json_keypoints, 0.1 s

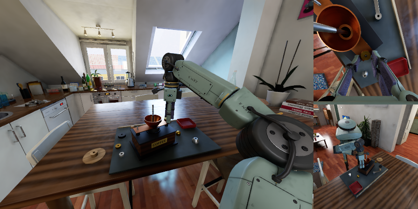R 706 66 129, 3 3 -100, 100 3 3, 32. Base. Head 13 19. Camera 247 21 352, 92 21 -32, 22 -97 0
{"arm": {"points": [703.1, 62.0, 249.2, 680.5, 64.8, 128.6, 732.4, 66.4, 130.1]}, "base": [0.0, 0.0, 0.000], "head": [0.226, 0.331]}

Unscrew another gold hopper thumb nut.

{"arm": {"points": [699.0, 65.2, 249.2, 679.5, 80.8, 129.0, 725.7, 56.9, 129.7]}, "base": [-0.1, 0.1, 0.000]}
